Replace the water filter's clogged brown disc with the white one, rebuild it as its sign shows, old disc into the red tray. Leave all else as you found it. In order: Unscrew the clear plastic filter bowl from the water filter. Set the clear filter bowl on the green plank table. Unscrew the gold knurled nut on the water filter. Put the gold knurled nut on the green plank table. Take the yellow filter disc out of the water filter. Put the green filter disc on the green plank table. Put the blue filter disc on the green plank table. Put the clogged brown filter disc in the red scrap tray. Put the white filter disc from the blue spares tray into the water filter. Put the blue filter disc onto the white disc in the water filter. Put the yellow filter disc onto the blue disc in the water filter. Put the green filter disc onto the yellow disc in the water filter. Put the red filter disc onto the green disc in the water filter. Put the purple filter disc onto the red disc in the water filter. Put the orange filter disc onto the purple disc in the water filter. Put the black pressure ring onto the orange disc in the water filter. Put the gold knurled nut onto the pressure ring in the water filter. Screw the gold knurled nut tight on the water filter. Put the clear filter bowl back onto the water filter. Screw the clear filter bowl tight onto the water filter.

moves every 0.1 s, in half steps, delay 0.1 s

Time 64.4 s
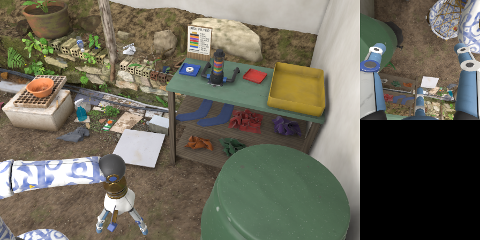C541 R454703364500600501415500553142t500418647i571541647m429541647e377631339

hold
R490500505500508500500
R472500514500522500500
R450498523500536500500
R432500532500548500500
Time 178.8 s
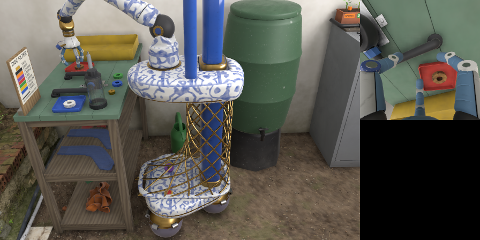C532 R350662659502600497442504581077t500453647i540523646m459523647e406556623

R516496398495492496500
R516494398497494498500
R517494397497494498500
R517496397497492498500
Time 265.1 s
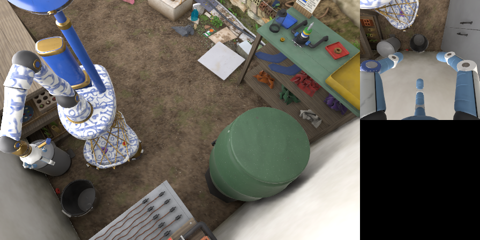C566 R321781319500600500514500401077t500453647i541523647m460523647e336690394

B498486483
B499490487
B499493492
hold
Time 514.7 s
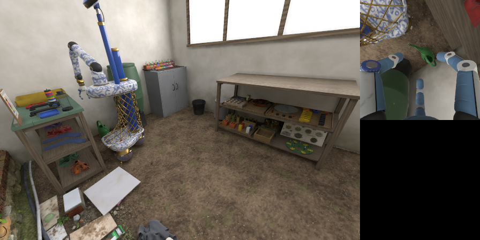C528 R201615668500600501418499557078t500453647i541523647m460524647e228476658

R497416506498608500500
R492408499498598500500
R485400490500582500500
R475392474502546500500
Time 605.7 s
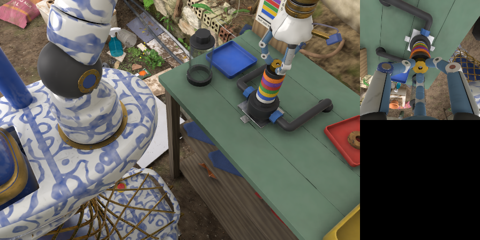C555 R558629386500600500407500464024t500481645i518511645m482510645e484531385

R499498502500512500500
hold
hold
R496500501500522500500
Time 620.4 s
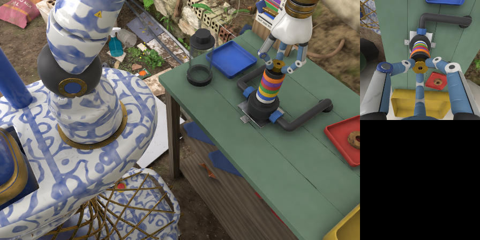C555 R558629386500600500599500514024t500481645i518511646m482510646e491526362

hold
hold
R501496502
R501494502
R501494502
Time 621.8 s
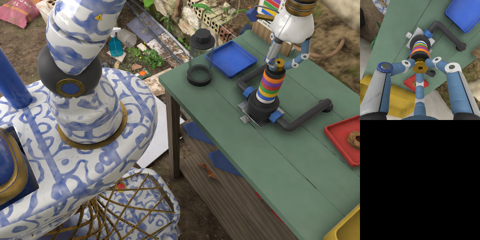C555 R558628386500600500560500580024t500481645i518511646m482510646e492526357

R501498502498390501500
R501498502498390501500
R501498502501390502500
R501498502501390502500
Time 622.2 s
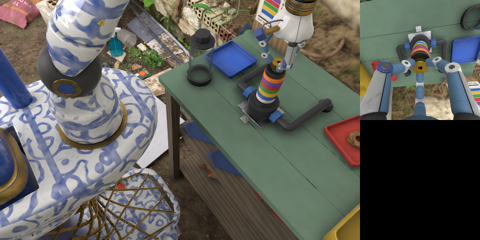C555 R558627386500600500473500596024t500481645i518510646m482510646e494527353

R501498502500392500500
R501498502500392500500
R501498502498392501500
R500498500498394501500
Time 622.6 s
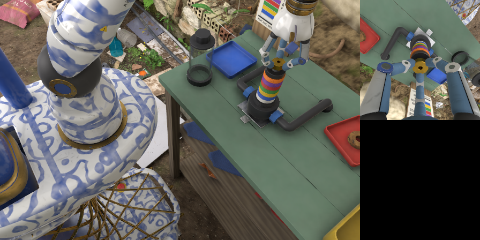C555 R558627386500600500417500556024t500481645i518510646m482510646e496528349

R500498500501394502500e512510470
R500498500501394502500
R500498500500394500500
R500498500500410500500e516516462
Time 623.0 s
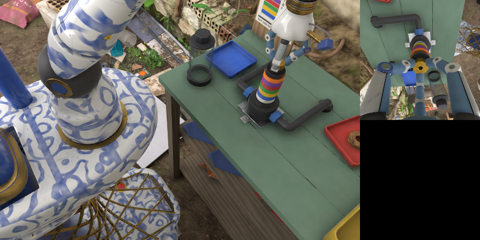C555 R558627386500600500402500479024t500481645i518511646m482510646e498530343

R500498500500484500500
R500498500500566500500
R499500502500602500500t500531480i459476461m542477460
R500500500502610499500
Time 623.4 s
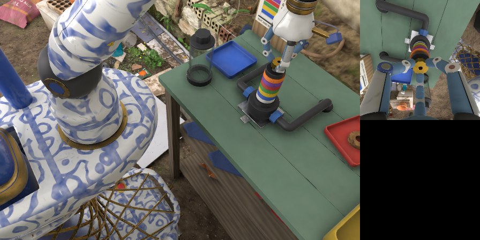C555 R558627386500600499401500485024t500481645i518510646m482510646e498530343

R500500500501610498500
R500498500499610498500
R500500500500610500500
R500500500500610500500
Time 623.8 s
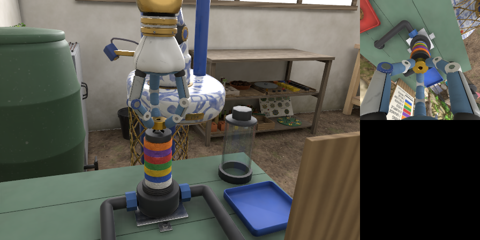C521 R494543366500600500585500553024t500481645i518510646m483511645e479444437

R500500500498610501500
R501500502498610501500
R501500502499608498500
R502498499499608498500
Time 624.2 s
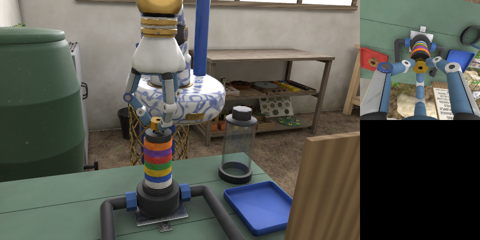C521 R494544366500600500596500473024t500481645i518510646m482511645e485443438

R502500499500608500500
R503500501500608500500
R502500499498610501500
R502500499498610501500
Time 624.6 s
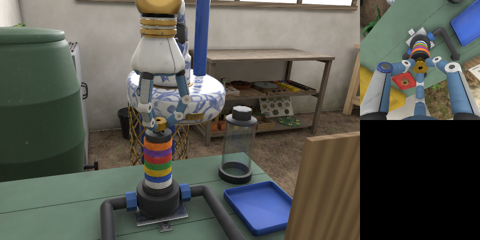C521 R494544366500600500546500411024t500480645i518510646m482510645e490442438

R502500499499610498500
R502500499499608498500
R502500499498608501500
R503500501498610501500
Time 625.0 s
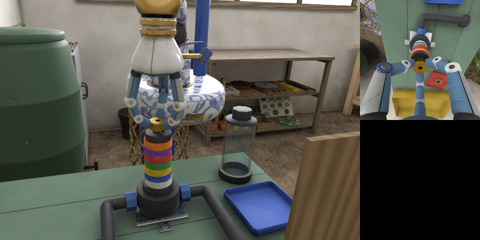C521 R494544366500600500466500406024t500480645i518510646m482510645e494442438

R502500499499610498500
R502500499499610498500
R502500499498608501500
R500502500498608501500
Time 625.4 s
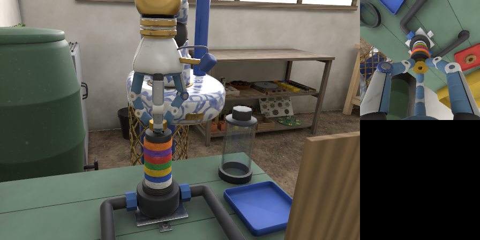C521 R494544366500600500408500462024t500481645i518510646m482511645e499442438

R500502500500610500500
R500500500500610500500i458477461
R501500502500610500500
R501500502500610500500
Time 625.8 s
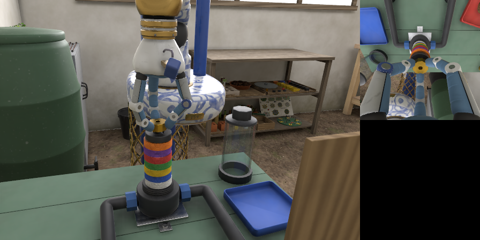C521 R494544366500600500409500542024t500481645i518511646m482511645e504443437

R500500500498608501500
R500500500498602501500
R501500502500562500500
R502500499500522500500
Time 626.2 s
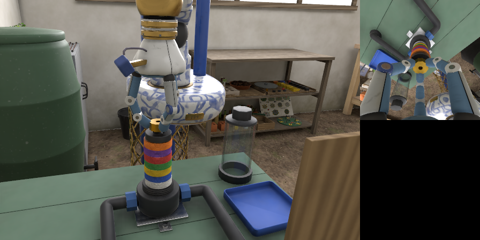C521 R494545366500600500463500593024t500481645i518511646m482511645e509444437

hold
hold
R501496502
R501492502
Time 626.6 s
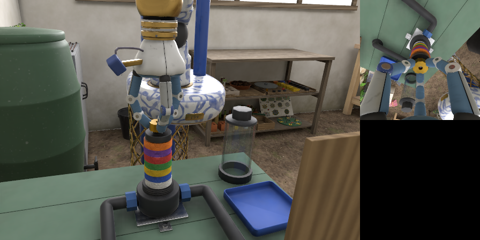C521 R494544366500600500467500594024t500481645i518511646m482511645e509444437

hold
hold
hold
R500500500500456500500
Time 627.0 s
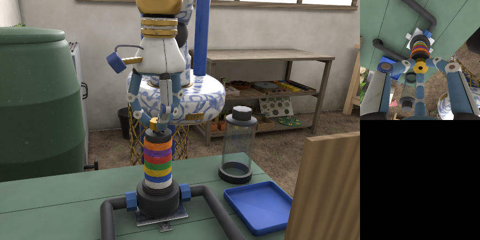C521 R494544366500600500467500594024t500481645i518511646m482511645e509444437

R500502500502412499500
R500502500502394499500
R500502500500390500500
R500502500500388500500
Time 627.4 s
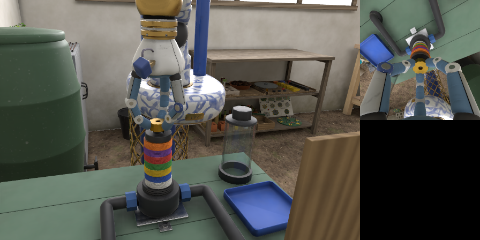C521 R494545366500600500412500548024t500481645i518511646m482511645e504443437

R500502500500390500500
R500502500500398500500e471498501
R500502500500414500500
R500500500500448500500
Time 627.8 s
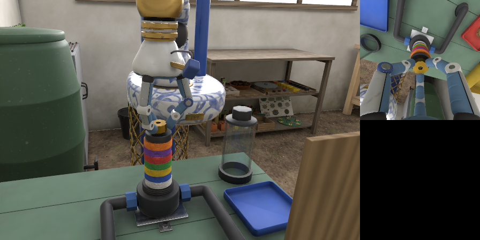C521 R494545366500600500403500475024t500481645i518511646m482510645e499443437

Rt500531481m542476459
hold
hold
Rt500497498i487493492m514493491
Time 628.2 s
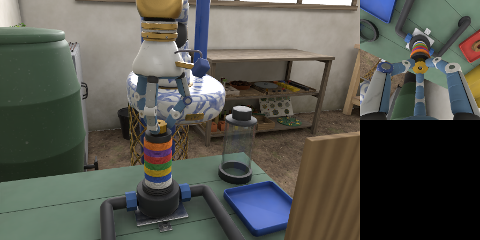C521 R494545366500600500406500467024t500480645i518511646m482510645e499443437

Rt500466504i512507499m488508499
Rt500464504i510506498m491507498
Rt500464502i510508498m491509498
R500500500t500474498i516510500m485510500
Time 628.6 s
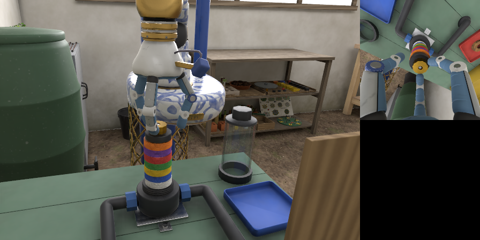C521 R495545366500600499405500467060t500446649i526516644m474516644e499443437

Rt500485500i513507502m487507502
Ri509504503m491504503
Rt500495501i503501502
Rt500493500
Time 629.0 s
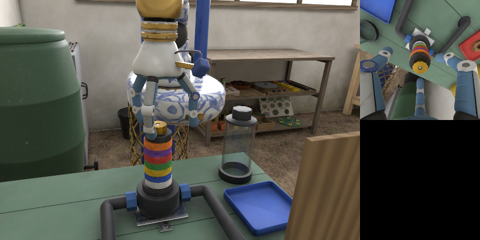C521 R494545366500600499405500467089t500431649i538522646m462522646e499443437

Rt500491500
Rt500491499
Rt500491498
hold
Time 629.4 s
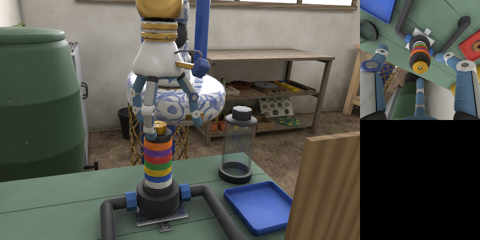C521 R494545366500600500405500467096t500420648i538522646m463522646e499443437

R507496503497500509500
R512492504493500522500
R516492506491500528500
R513496505490500531500
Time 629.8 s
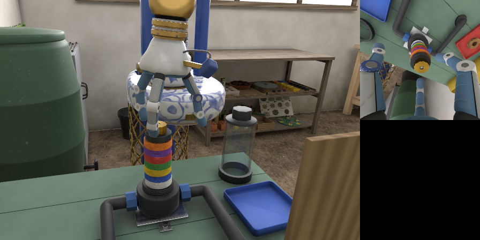C521 R496544366487599495406486468098t500416647i538522646m463522646e504441440

R509498503488500532500
R508500502488500532500
R508502502488500532500
R508504502488500532500
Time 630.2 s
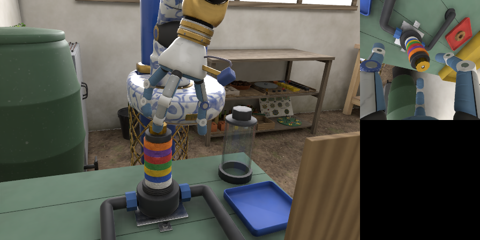C521 R497544367464592487413461470098t500416647i538522646m463522646e513442443

R507504503488500532500
R506504501488500532500
R506504501491500533500
R506506501491500533500
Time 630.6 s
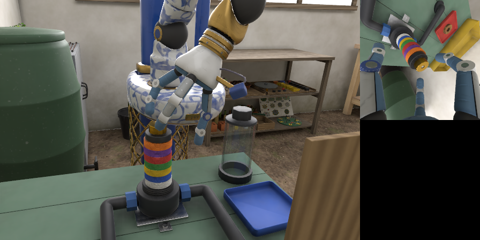C521 R498545367443580480425440474098t500416646i538522646m463522646e524445443

R506506501488500532500
R504506502488500532500
R503506501488500532500
R503506501488498532500
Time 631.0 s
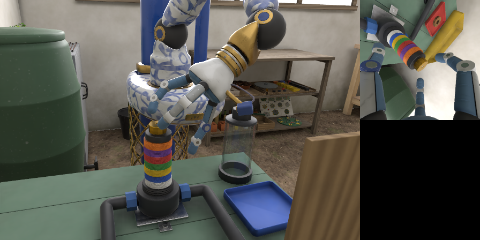C521 R498546367426562475441421480098t500416647i538522646m463522646e537452443

R504504499489498530500
R503502501491500526500
R500502500494500516500
hold
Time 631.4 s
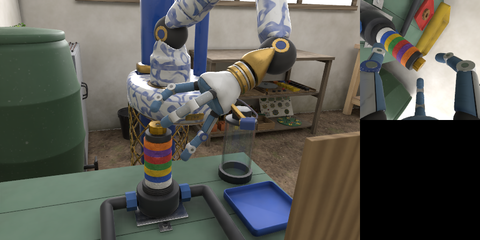C521 R498546367416546470457411485098t500416646i538522646m463522646e546460443

hold
hold
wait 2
R500502500
hold
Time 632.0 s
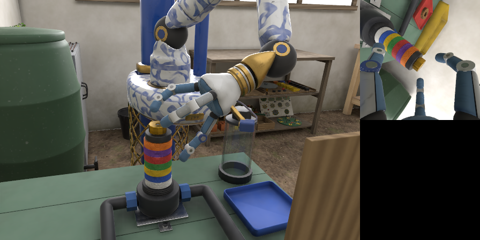C521 R498546367416545470457411485098t500416646i538522646m463522646e546460443

R498502501
R498500501
hold
hold
R497506499
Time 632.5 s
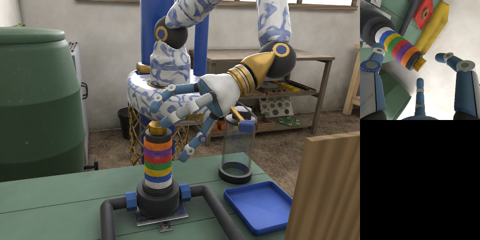C521 R498546367416545470457411485098t500416646i538522646m463522646e547460443

R497512499
R496514501
R496514501
hold
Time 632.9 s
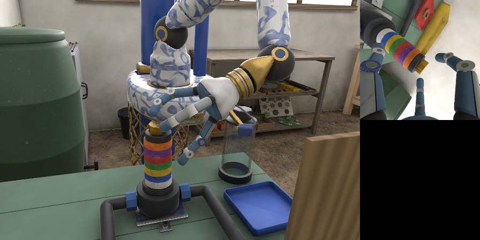C521 R497549367416545470457411485098t500416646i538522646m463522646e547462442

hold
R500500500
hold
Ri492495501m508495501
Ri485491501m515491501
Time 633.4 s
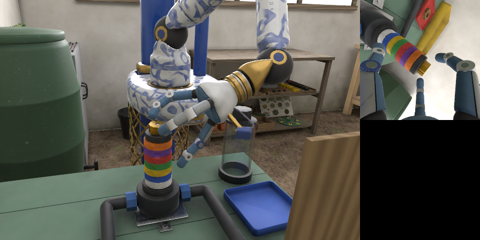C521 R497550367416545470457411485097t500416646i537521646m463522646e548462442

Ri485491500m515491500
hold
hold
Rm505497499
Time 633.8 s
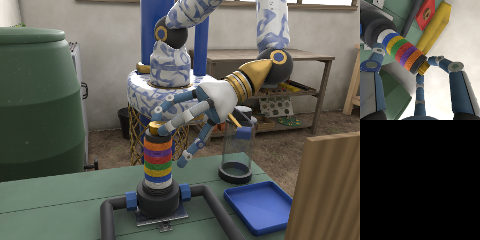C521 R497550367416545470457411485075t500416646i523513647m477513647e548462442

Rm507496499
Ri498499500m509495499
Ri497499500m510494498
Ri495498500m510494497
Ri494498499m510494495
Ri493498498m510495494
Ri492498497m509497494
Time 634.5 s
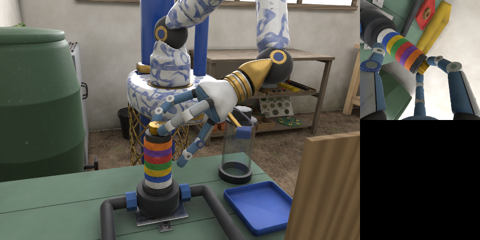C521 R497549367416545470457411485073t500416646i522512648m478511647e548462442

R501500497i492499496m508498494
R501492497
R502484499
R501480502
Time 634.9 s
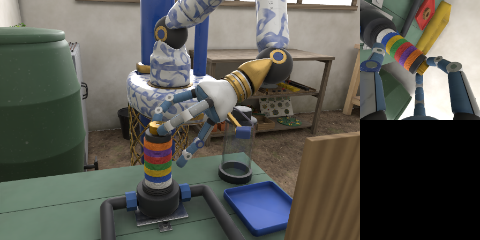C521 R497549367416546470457411485073t500416646i521512646m477510645e547461442

R503478501
R502478499
R500480500
R500486500
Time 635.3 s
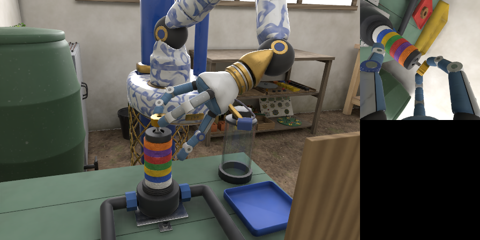C521 R497544367416546470457411485073t500416646i522512646m478510644e545458444

hold
hold
hold
R494492516503500491500
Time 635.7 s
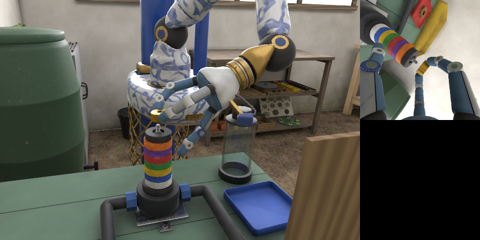C521 R497543367416546470457411485073t500416646i522512646m478510644e545458444

R488484532508500480500
R482478541509500472500
R481480543512502468500
R479488539513502466500
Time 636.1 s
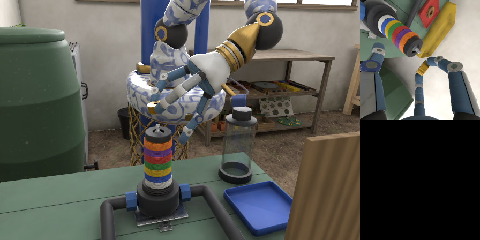C521 R494540375426562474441422479073t500416646i522512646m478510644e533445451

R478496535513500466500
R478504528512500468500
R477510523512502468500
R476518519513502466500
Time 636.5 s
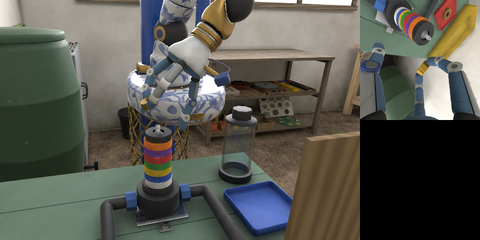C521 R490541382444581480424441473073t500416646i522512646m478510644e518437455

R477522516513500466500
R476524514512500465500
R476524514510500466500
R476524514512500468500
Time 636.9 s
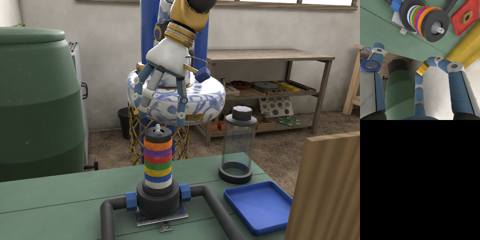C521 R486547385467594488412465469073t500416646i522512646m478510644e508435454

R475524513513500466500
R477524509513500466500
R477524509512500468500
R478526508510500466500
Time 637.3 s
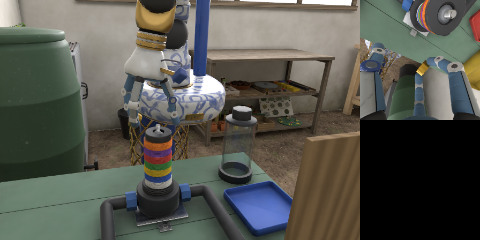C521 R481552387490599497406490467073t500416646i522512646m478510644e500436449

R479526505510500466500
R481524504512498465500
R482524503512498465500
R483526500512500468500
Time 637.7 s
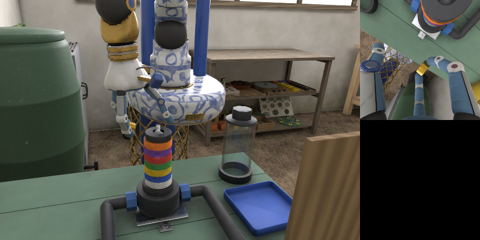C521 R478558388516599506407517467073t500416646i522512646m478510644e490441440

R483528500512500468500
R483526497510500466500
R483526497510500466500
R485528496510500466500
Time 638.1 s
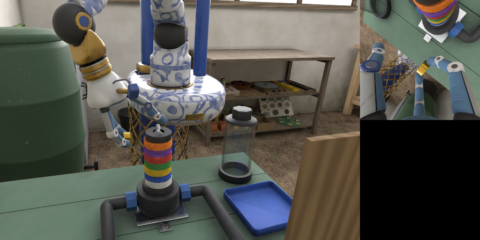C521 R475564388540591514415542470073t500416646i522512646m478510644e478450430

R485528496512502468500
R485528496512500468500
R486530497512500468500
R489534498512500468500
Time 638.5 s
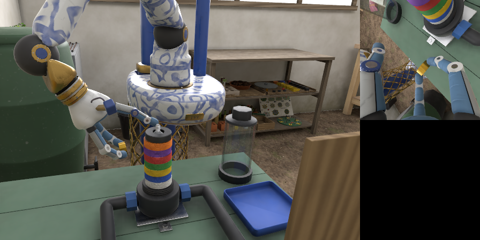C521 R473569387561576522428565475073t500416646i522512646m479510644e466464421

R489536498512500468500
R492536498512500468500
R494538499512502468500
R494536499510502469500
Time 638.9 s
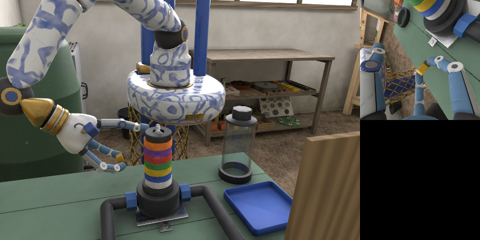C521 R471577387577557527446582481073t500416646i522513646m479510644e455482416

R496532501509500474500
R498520501504500485500
hold
hold
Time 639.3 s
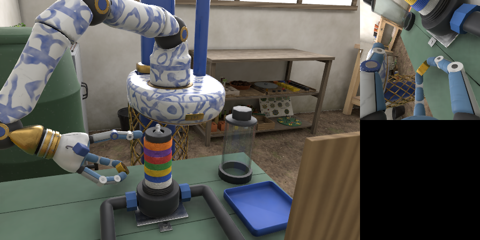C521 R471581387584545529457589485073t500416646i522513646m479510644e451493414

hold
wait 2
R499498498
R501498497
R502498499
